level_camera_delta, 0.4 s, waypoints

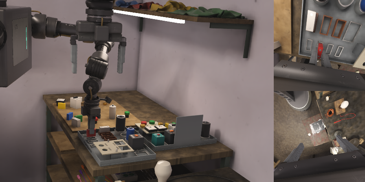R -91 180 911, 0 100 0, 95 0 30, 110. L -167 579 1489, 0 100 0, 41 0 -91, 13. Camera 628, 2 25 97, 100 -7 0

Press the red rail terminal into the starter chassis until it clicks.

R500500500 L499508500499500501488
